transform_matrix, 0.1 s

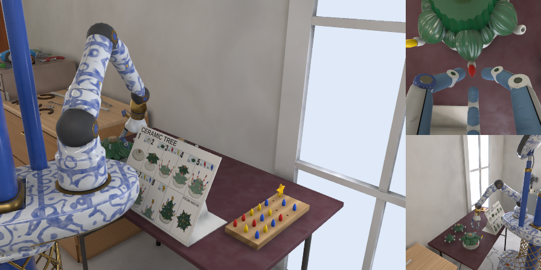R 309 442 862, -11 25 -96, 98 -11 -14, 30, tips 0 -23 146, 20 11 147, -20 12 147. Base. Camera -10 -1055 1514, 37 85 -37, 92 -39 1
matrix: 0.141 0.984 -0.109 0.309 0.962 -0.111 0.249 0.442 0.233 -0.140 -0.963 0.862; gripper: 0.030; thumb: 0.000 -0.023 0.146; index: 0.020 0.011 0.147; middle: -0.020 0.012 0.147
base: 0.000 0.000 0.000

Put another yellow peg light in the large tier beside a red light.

matrix: 0.149 0.983 -0.104 0.333 0.965 -0.122 0.233 0.437 0.216 -0.135 -0.967 0.880; index: 0.020 0.012 0.147; middle: -0.021 0.012 0.147
